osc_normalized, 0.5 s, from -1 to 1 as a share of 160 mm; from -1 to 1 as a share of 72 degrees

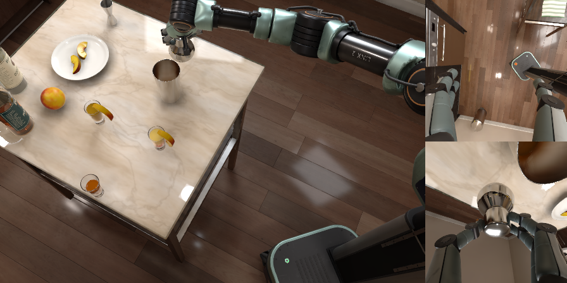R 418 -784 164, -2 -46 -89, 100 -6 1, 37, tips 0 -27 145, 12 28 146, -12 26 146. L 306 328 517, 24 -8 -97, -64 -76 -9, 126, tips 0 75 145, 12 -74 147, -12 -74 147. Camera 561 -21 1039, -14 -41 -90, -96 29 1

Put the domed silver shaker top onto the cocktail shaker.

[0.267, 0.306, 0.455, -0.061, 0.004, 0.083, 0.66, 0.000, 0.000, 0.000, 0.000, 0.000, 0.000, 0.000, 0.000, 0.000, 0.000, 0.000, 0.000, 0.000, 0.000, 0.000, -1.00, 0.000, 0.000, 0.000, 0.000, 0.000, 0.000, 0.000, 0.000, 0.000]
